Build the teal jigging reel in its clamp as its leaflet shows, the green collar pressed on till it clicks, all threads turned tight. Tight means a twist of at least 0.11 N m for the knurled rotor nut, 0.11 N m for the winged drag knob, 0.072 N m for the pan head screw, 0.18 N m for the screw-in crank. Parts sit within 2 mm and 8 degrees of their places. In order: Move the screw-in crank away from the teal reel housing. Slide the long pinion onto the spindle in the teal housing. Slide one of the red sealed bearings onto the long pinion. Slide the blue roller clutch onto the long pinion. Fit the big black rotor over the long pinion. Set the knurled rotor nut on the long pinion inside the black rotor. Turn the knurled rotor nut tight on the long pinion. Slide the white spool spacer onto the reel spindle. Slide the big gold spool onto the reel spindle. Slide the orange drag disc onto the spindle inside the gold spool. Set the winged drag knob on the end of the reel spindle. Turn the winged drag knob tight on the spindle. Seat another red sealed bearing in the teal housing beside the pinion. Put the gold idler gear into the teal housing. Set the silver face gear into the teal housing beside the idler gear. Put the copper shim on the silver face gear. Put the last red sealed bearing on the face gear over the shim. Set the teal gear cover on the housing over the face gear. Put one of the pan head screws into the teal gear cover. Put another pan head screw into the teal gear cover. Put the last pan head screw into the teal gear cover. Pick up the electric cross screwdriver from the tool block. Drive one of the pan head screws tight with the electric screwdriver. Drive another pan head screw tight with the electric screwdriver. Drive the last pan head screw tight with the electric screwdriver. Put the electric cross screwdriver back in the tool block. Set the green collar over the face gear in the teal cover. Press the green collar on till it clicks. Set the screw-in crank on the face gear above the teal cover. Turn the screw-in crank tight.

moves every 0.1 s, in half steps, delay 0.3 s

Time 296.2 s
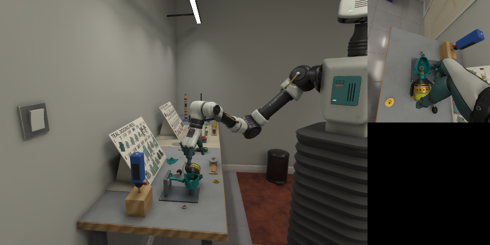C512 R508590473515597518437524426057t515497624i515593625m506543574r490540566l479539559e580566518

R552506518500542507500t500512484i501490489
R550510519500542507500t501510487i502490496
R550514522499540508500t501512492i501490499
R548516523500540510500t501510497i501495500
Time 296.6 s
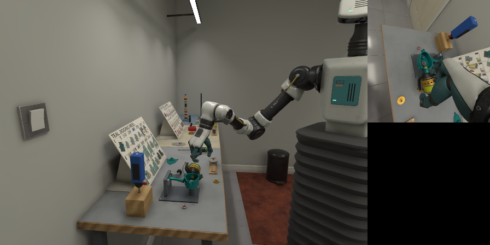C512 R517592476515598515419521446033t516512614i516576608m506543574r490541566l479539559e589569526

R548520526499540511500t501508499i500498500
R546524527496540511500t500503499i501495498m500500498r500500499l500500499
R542532528496538511500t500499500i500498500m499500500r499500500l501500500
R538538529494538512500t500501501m500500501
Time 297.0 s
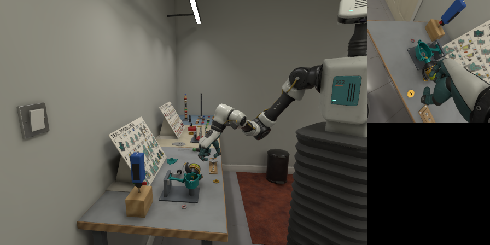C512 R527595480512599510406515471016t517525606i517568608m506543574r490541566l479539559e600573533

R529544528494538512500t500501500i500499500m500500501r500500501
R522548526494536512500t501511496i502489495m500500498r500500498l500501499
R513548520494532512500t500501500i500499500m500501500r501500500l500500501
R505542514496524511500t501506499i501496499m500500499r500500499l500500499
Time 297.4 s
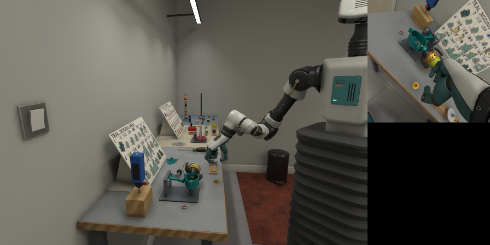C512 R534603486506600504400506496013t517526606i517566607m506543574r490540566l479539559e613575537

R500526507499514506500t500497502i499506503m500500501r500500501l500500501
Rt500497501
R500498497500502500500
R500498497
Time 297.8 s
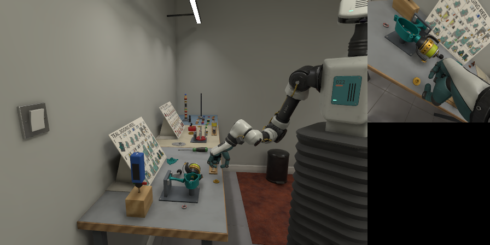C512 R535611490500600500401500513005t518532605i518561606m506544573r490540565l479539559e622578535

hold
R494514492
R485540484
R484554482499500498500
R489550486
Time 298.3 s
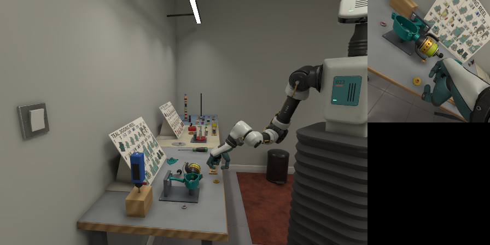C512 R535611489500600500401500514011t517528606i518566608m506543574r490540566l479539560e622579534

R494536492
R499528496
R502518499
R502512499
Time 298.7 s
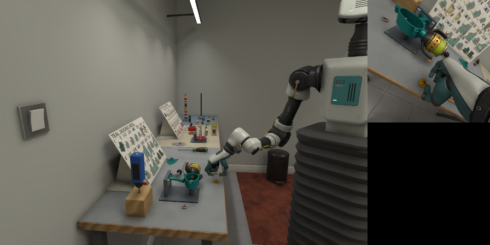C512 R532621487500600499401501514011t517528606i518566608m506543574r490540566l479539560e624582527

hold
hold
hold
hold
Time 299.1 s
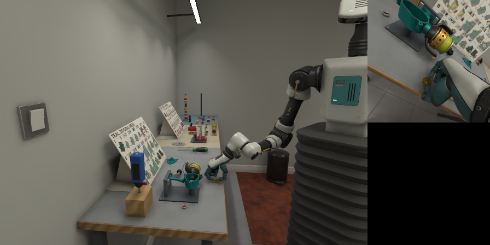C512 R532625487500600499401500514011t517528606i518566608m506543574r490540566l479539560e625583526

hold
R500498500
R499500498
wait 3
Rt500505500i500495500
hold
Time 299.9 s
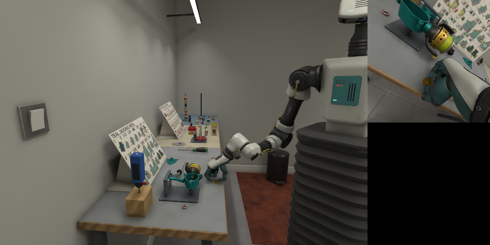C512 R532626487500600499401500514011t517528606i518566608m506543574r490540566l479539560e625583526

Ri500495500
Ri501495500
Rt500501500i501495500
Rt500502500i501494500
Rt500503500i500499499
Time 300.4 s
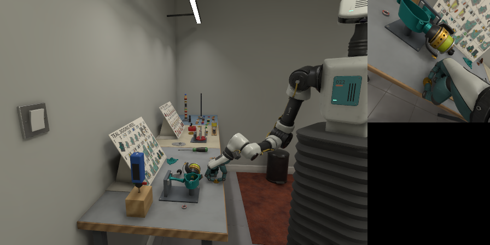C512 R532625487500600499401500514004t517533606i518560608m506543574r490540566l479539560e625583526

Rt500501499i500498498l500500499
Rt501502498i501496497m500500497r500500497l500500497
Rl501500497
Rt501504498i501495498m500500497r500500497
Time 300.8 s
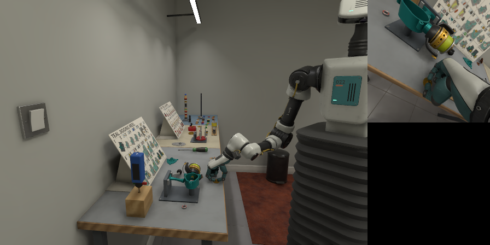C512 R532625487500600499401500514001t517534607i519557608m506543574r490540566l479539560e625583526

Rt500502499i500497499m500500497r500500497l501501498
Rm500500497l500500498
Rr500501498l500501498
hold
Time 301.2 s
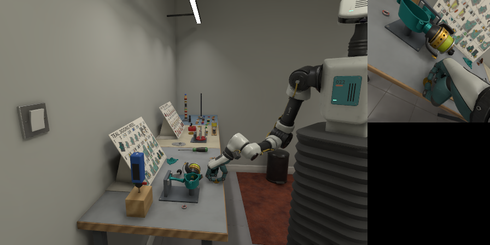C512 R532625487500600499401500514001t518534606i519556608m506544571r490540563l479539557e625583526

hold
R502492499
R502486499
R504464499500496500500
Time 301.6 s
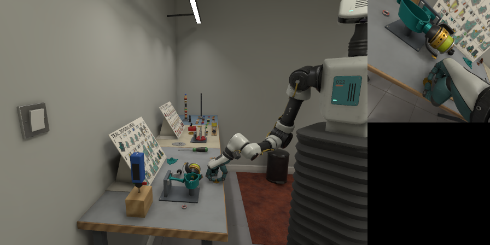C512 R532625487500600499401500514001t518534606i519556608m506544568r490541560l479541554e625583526

R509436498500492500500
R507420492500480500500
R499426486499470498500
R489440479498462497500
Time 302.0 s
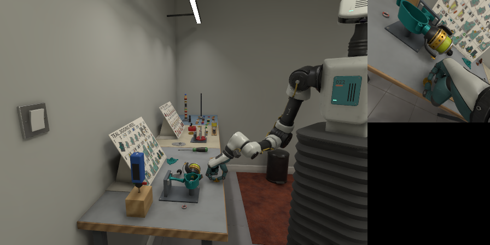C512 R532621487500600499401500513001t518534606i519557608m506543568r490541560l479541554e623581529

R480450470498460497500
R473458465498458497500
R469464463496458498500
R468468464496458498500
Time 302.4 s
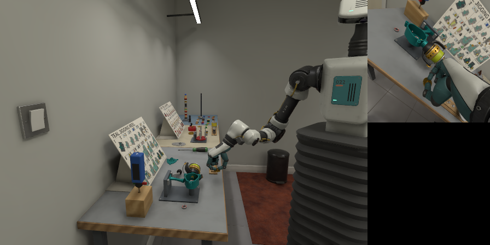C512 R532608484502600499400501492001t518534606i519557608m506543568r490541560l479541554e614575538

R466470466494460499500
R466474466496460501500i501496498
R466478466494460502500t500503498m500501499r500500499
R466482466492460503500m500501498l500500499
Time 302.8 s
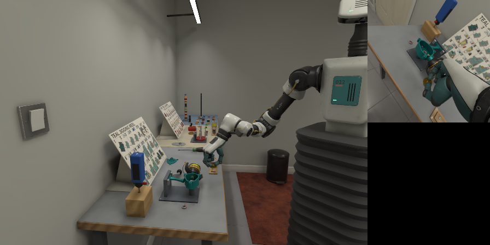C512 R526602477504600497407502464001t518534606i519557608m506543568r490541560l479541554e603569541

R466484466494460505500t499502499i500497499m500500499
R467486467494460505500i500496498
R467488467492460506500t500503499
R467492467490460507500t500503498i501495497m500500499r499501499
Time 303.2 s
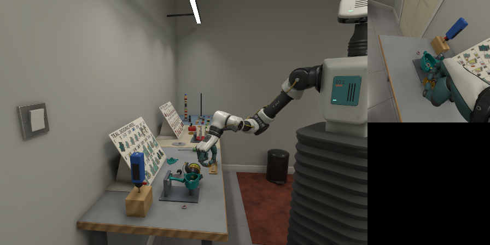C512 R518598471504600494420499440001t518534606i519556608m506544567r490541559l479541554e595567538

R467496467492460509500t500504498m500501498r499501498l500501499
R467500467492460509500m500501498l500501498
R468502469490462510500m500501498r500501498
R470506470490462510500t501504498m500500498
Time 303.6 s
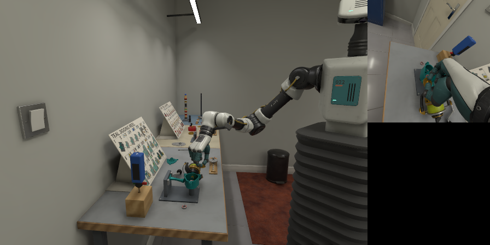C512 R512597464502599490440493420001t517534606i518556608m506544566r490542559l478541553e588566532

R472510471490462510500
R472514471489462511500
R475516474489462511500
R481512479492472509500
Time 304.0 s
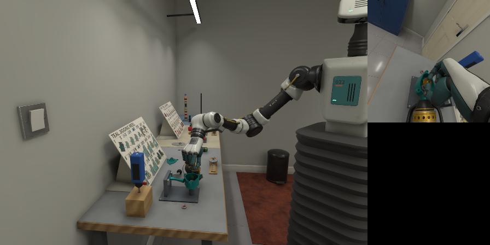C512 R505598458499599483464484408002t517534606i518556608m506545563r490543557l478542552e582566523

R493504490496486505500
R500498497
Rt500502499i501497499m500500501r500500501
R503494500500500500500m500500503r500499502l501499502
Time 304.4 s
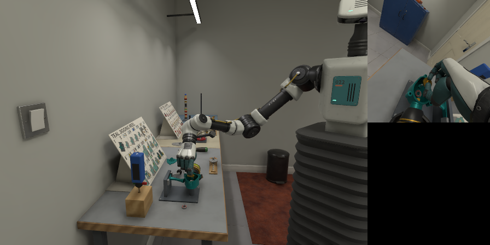C512 R500601453498597477485476404002t517534606i518556608m506545563r490543557l478542552e577564515

R503496500m500499504
Ri500497498r500499502
hold
hold
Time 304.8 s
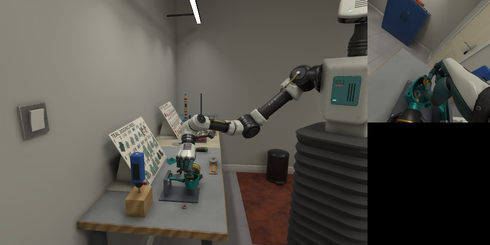C512 R500601453497597476486476404001t517534606i519556609m506545565r490542558l479541553e577564515

R506494501
Rm500500501r500500501l500500501
hold
hold
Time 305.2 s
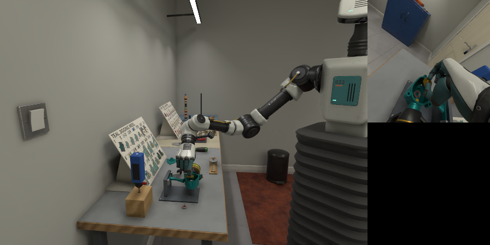C512 R500601453497597476486476404001t517534606i518556608m506544567r490541559l479541554e577564515

R504506499500500503500
R506516498499500506500
R508522497500500507500
R508520497500500507500
